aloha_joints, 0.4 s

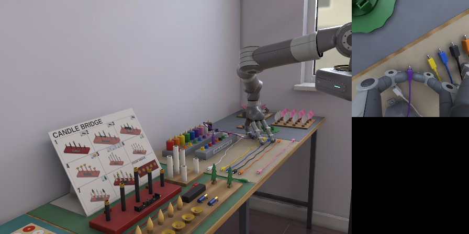R joints 37 99 -67 75 -65 -80 -19, 223 -590 3, -1 4 -100, -31 95 4, 8, tips 0 -18 157, 30 121 159, 0 13 159, -30 119 162. Torso joints 916. Base. Camera 798 1182 570, -9 -97 -23, -99 10 -4
[0.650, 1.733, -1.173, 1.308, -1.138, -1.391, -0.339, 0.05, 0.000, -0.018, 0.157, 0.030, 0.121, 0.159, 0.000, 0.013, 0.159, -0.030, 0.119, 0.162, 0.916, 0.000, 0.000, 0.000]

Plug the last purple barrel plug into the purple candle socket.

[0.622, 1.704, -1.205, 1.331, -1.183, -1.424, -0.351, 0.00, 0.000, -0.014, 0.156, 0.030, 0.108, 0.168, 0.000, 0.006, 0.156, -0.030, 0.108, 0.170, 0.916, 0.000, 0.000, 0.000]
